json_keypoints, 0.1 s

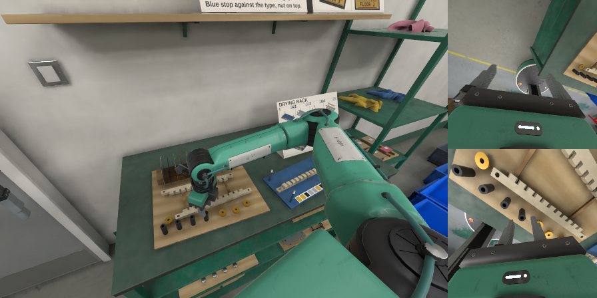R 457 -173 85, 0 0 -100, 60 -80 0, 37. L 553 288 263, 0 0 -100, 0 -100 0, 110. Base. Head -32 38. Camera 129 -45 624, 67 -41 -62, -53 -85 0
{"right": {"points": [456.7, -173.7, 205.2, 439.8, -150.6, 85.2, 473.7, -195.9, 85.1]}, "left": {"points": [553.2, 288.6, 383.3, 553.0, 223.5, 263.4, 552.9, 353.5, 263.3]}, "base": [0.0, 0.0, 0.000], "head": [-0.555, 0.667]}

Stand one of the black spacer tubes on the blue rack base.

{"right": {"points": [456.7, -173.2, 201.8, 439.8, -150.1, 81.9, 473.7, -195.5, 81.7]}, "left": {"points": [553.0, 288.5, 383.4, 552.9, 223.4, 263.5, 552.8, 353.4, 263.4]}}
